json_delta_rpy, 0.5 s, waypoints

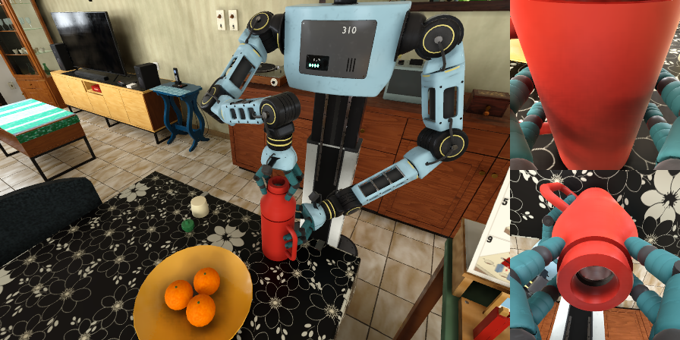R 412 -32 246, 0 0 -100, 8 -100 0, 48, tips 19 -32 131, 19 32 131, -19 32 131, -19 -32 131. L 403 -22 93, 69 -70 -18, -71 -71 0, 89, tips 19 52 131, 19 -53 132, -19 -53 132, -19 53 132. Base. Camera 895 178 677, -71 -41 -57, -47 88 -4

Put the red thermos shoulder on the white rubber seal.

{"right": {"position": {"x": 0.1, "y": 0.1, "z": -1.0}, "rotation": {"roll": 0.2, "pitch": 0.1, "yaw": 38.7}, "grip": 0.61, "thumb": {"thumb_x": 0.0, "thumb_y": -10.3, "thumb_z": -0.1}, "index": {"index_x": 0.0, "index_y": 10.3, "index_z": 0.0}, "middle": {"middle_x": 0.0, "middle_y": 10.4, "middle_z": 0.0}, "ring": {"ring_x": 0.0, "ring_y": -10.3, "ring_z": 0.0}}, "left": {"position": {"x": 0.4, "y": -0.3, "z": 0.2}, "rotation": {"roll": -0.2, "pitch": -0.2, "yaw": 0.1}, "grip": 0.66, "thumb": {"thumb_x": 0.0, "thumb_y": -31.4, "thumb_z": -1.1}, "index": {"index_x": 0.0, "index_y": 47.8, "index_z": -5.8}, "middle": {"middle_x": 0.0, "middle_y": 47.5, "middle_z": -6.1}, "ring": {"ring_x": 0.0, "ring_y": -47.5, "ring_z": -5.5}}, "base": {"forward": 0.1, "left": 0.0, "turn_left": 0.0}}
